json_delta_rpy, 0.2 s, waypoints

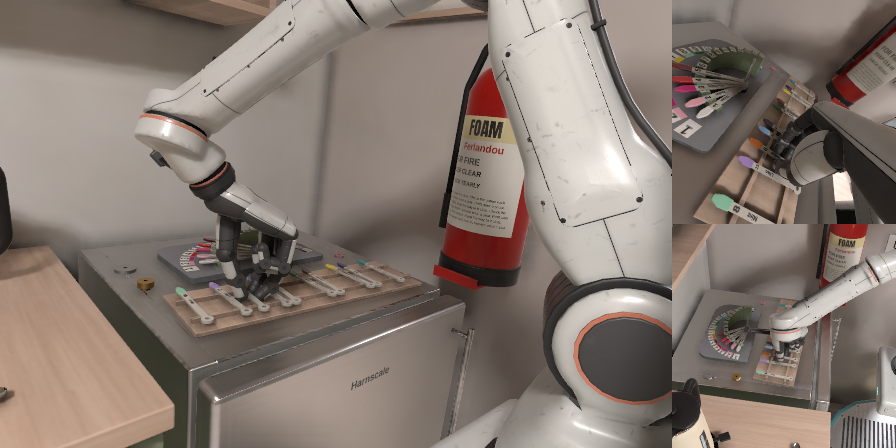R 553 92 29, 0 0 -100, 0 -100 0, 5, tips 21 53 176, 34 80 178, 9 79 178, -14 57 90, -30 56 81. Base. Camera -49 430 321, 74 -63 -24, -62 -78 11

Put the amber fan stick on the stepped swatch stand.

{"arm": {"position": {"x": -0.1, "y": -0.2, "z": -0.6}, "rotation": {"roll": -0.1, "pitch": 0.0, "yaw": 0.0}, "grip": 0.00, "thumb": {"thumb_x": 1.7, "thumb_y": 11.0, "thumb_z": -3.3}, "index": {"index_x": -0.8, "index_y": -4.2, "index_z": -1.4}, "middle": {"middle_x": -0.4, "middle_y": -5.5, "middle_z": -2.6}, "ring": {"ring_x": 0.0, "ring_y": 0.5, "ring_z": -4.1}, "little": {"little_x": 1.0, "little_y": 1.0, "little_z": -2.9}}}
